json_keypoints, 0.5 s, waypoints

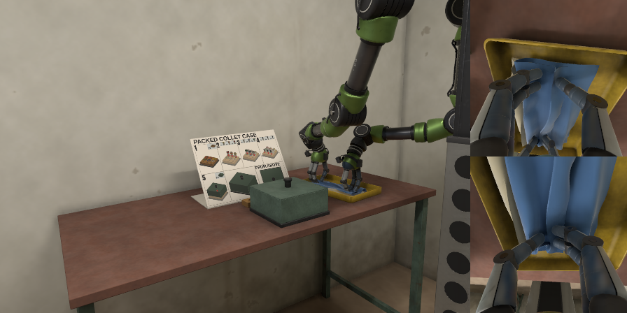R 382 -15 30, 1 5 -100, 5 -100 -5, 11, tips 0 -15 145, 12 14 147, -12 14 146. L 567 -18 29, 1 6 -100, 2 -100 -6, 21, tips 0 19 145, 12 -18 146, -12 -19 146. Base. Camera -560 1106 474, 84 -50 -20, -52 -85 -4
{"right": {"points": [381.6, -21.9, 149.4, 381.3, 0.2, 30.4, 383.0, -31.0, 28.8], "thumb": [0.0, -14.6, 145.2], "index": [11.5, 13.6, 146.5], "middle": [-11.5, 14.0, 146.4]}, "left": {"points": [566.2, -24.9, 148.9, 567.4, -38.1, 27.9, 566.6, 2.7, 30.3], "thumb": [0.0, 19.2, 144.9], "index": [11.5, -18.4, 146.2], "middle": [-11.5, -19.1, 146.0]}, "base": [0.0, 0.0, 0.000]}

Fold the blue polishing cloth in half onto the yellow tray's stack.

{"right": {"points": [382.2, -16.5, 147.7, 382.1, -5.3, 27.8, 383.2, -25.2, 27.6], "thumb": [0.0, 0.5, 138.8], "index": [11.5, 0.8, 141.9], "middle": [-11.5, 1.8, 142.1]}, "left": {"points": [566.8, -31.2, 147.3, 567.4, -34.3, 27.0, 566.9, -14.3, 28.1], "thumb": [0.0, 3.6, 139.4], "index": [11.5, -6.0, 142.6], "middle": [-11.5, -7.0, 142.5]}}
